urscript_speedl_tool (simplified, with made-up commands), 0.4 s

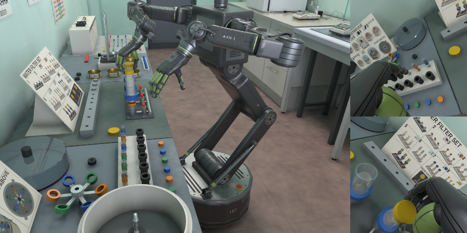R -217 449 1311, 0 100 -2, -91 -1 -42, 38, tips 11 21 124, 21 74 126, 3 73 126, -12 66 122, -28 68 109. L -24 396 945, 1 100 0, 91 -1 42, 96, tips 15 12 123, 21 -106 124, 4 -106 125, -12 -107 121, -28 -103 103. Base. Camera 1409, 0 47 88, 100 -1 0

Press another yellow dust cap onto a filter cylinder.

right: speedl(in_tool([0.000, 0.000, 0.000, 0.00, 0.00, 0.00]), a=5)
right: rq_move(143)
right: set_thumb([-0.016, -0.118, 0.045])
right: set_index([0.003, 0.078, 0.020])
right: set_middle([-0.003, 0.047, 0.013])
right: set_ring([0.000, 0.008, 0.000])
right: set_little([0.000, 0.008, 0.000])
left: speedl(in_tool([0.058, -0.057, 0.056, 0.00, 0.00, 0.00]), a=5)
left: rq_move(76)
left: set_thumb([0.000, -0.052, 0.003])
left: set_index([0.000, 0.044, 0.003])
left: set_middle([0.000, 0.045, 0.000])
left: set_ring([0.001, 0.046, -0.001])
left: set_little([0.000, 0.029, 0.013])
set_base([0.000, 0.000, 0.000])
